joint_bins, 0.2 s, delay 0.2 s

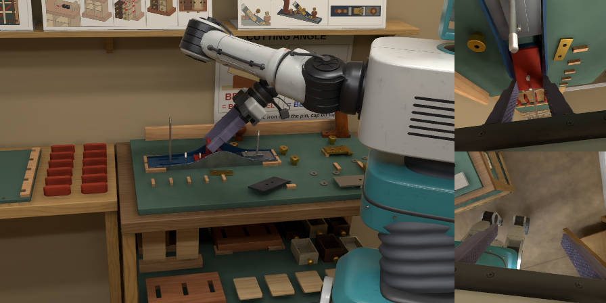R joints 123 54 -80 129 -51 105 -98, 270 -200 302, 0 0 -100, 0 -100 0, 128. L joints 109 69 -132 108 70 -106 -25, 321 543 78, -32 63 -71, -89 -45 0, 48. Torso joints 357. Base. Camera -977 162 682, 88 23 -42, 27 -96 4

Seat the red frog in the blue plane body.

128 128 128 128 128 128 128 255 127 128 128 128 128 129 128 125 128 128 128 128
